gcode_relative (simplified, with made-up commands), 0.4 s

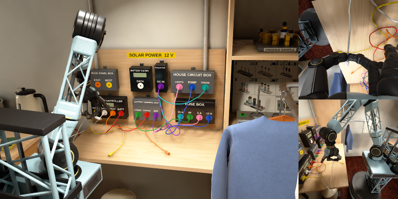R 532 120 183, -1 -17 -99, 100 -10 0, 0, tips 0 -13 158, 30 109 169, 0 6 161, -30 110 169. Base. Camera -755 -720 836, 87 34 -35, 35 -94 -5

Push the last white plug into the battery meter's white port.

G91 G1 X27.8 Y-47.2 Z31.3 A-0.3 B0.9 C25.8 S0.0
M100 (thumb) 0.0 -2.1 1.0
M100 (index) 0.0 4.2 -2.7
M100 (middle) 0.0 2.1 2.0
M100 (ring) 0.0 4.3 -3.5
